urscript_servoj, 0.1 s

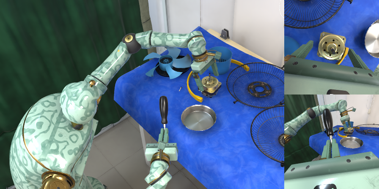R joints 85 26 -38 114 -93 57 -46, 569 38 154, 0 100 -3, 99 1 10, 5. L joints -21 129 52 68 -85 89 -50, 729 411 75, 28 -17 -94, -53 -85 0, 110. Torso joints 8. Camera 741 -851 1253, -18 69 -70, 98 14 -12
servoj([1.4865, 0.4498, -0.6563, 1.9951, -1.6208, 0.9990, -0.8063]) # right
rq_move(244) # right
servoj([-0.3694, 2.2527, 0.9103, 1.1855, -1.4893, 1.5555, -0.8661]) # left
rq_move(0) # left
set_torso([0.008])

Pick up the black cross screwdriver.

servoj([1.4849, 0.4487, -0.6549, 1.9957, -1.6225, 0.9986, -0.8061]) # right
rq_move(255) # right
servoj([-0.3929, 2.2347, 0.9070, 1.2182, -1.4854, 1.5040, -0.8349]) # left
